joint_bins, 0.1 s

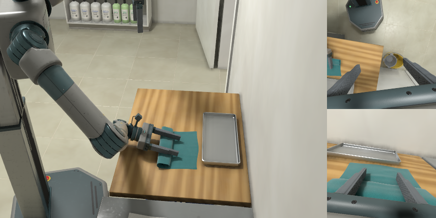R joints 47 43 -107 107 -31 -93 -59, 602 -313 23, 91 -31 -26, -32 -95 0, 90. L joints 100 40 -82 115 -77 100 -104, 524 179 380, 0 0 -100, 0 100 0, 128. Torso joints 847. Camera 300 -1479 1128, 16 78 -60, 98 -21 0

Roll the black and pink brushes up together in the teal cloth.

128 128 129 127 128 130 128 180 128 128 128 128 128 128 128 255 128
